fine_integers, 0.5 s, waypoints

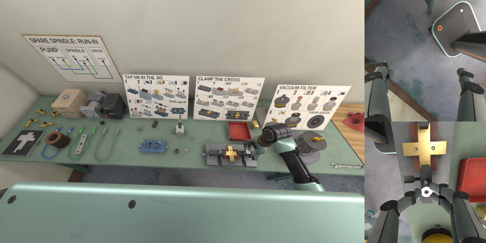R 354 -362 945, 0 0 -100, 100 0 0, 15, tips 0 -16 145, 12 16 146, -12 16 146. L 108 330 832, 0 0 -100, -64 -77 0, 126, tips 0 75 145, 12 -74 147, -12 -74 147. Base. Camera 120 2 1609, 54 2 -84, 3 -100 0
35359,-36179,94540,-22150,-22251,-47,1460,0,-1589,14519,1152,1590,14627,-1152,1572,14625,10806,33002,83226,29518,-10736,-4,12610,0,7511,14546,1152,-7407,14654,-1151,-7407,14654,0,0,0

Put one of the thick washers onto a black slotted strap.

35408,-35427,94522,-22155,-22251,-42,54,0,-943,14319,1151,1148,14472,-1152,1133,14470,10801,33000,83229,29511,-10734,-5,12610,0,7516,14543,1152,-7410,14652,-1152,-7410,14652,2,-14,1
